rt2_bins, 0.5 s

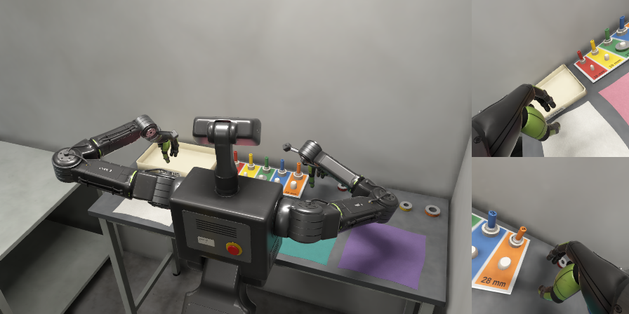R 513 -151 78, 0 0 -100, 97 -23 0, 55, tips 15 12 124, 24 82 126, 6 81 125, -10 40 66, -21 39 60. L 378 396 161, 0 0 -100, -100 1 0, 29, tips 15 -25 125, 24 -68 125, 6 -69 126, -10 -40 66, -21 -39 60. Base. Camera -885 -416 1172, 76 32 -57, 36 -93 -5

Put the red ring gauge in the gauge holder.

0 172 70 123 129 129 95 108 128 128 128 128 128 128 128 128 128 128 128 128 128 128 128 128 128 128 128 128 128 178 128 128 128 128 128 128 128 128 128 128 128 128 128 128 128 128 128 128
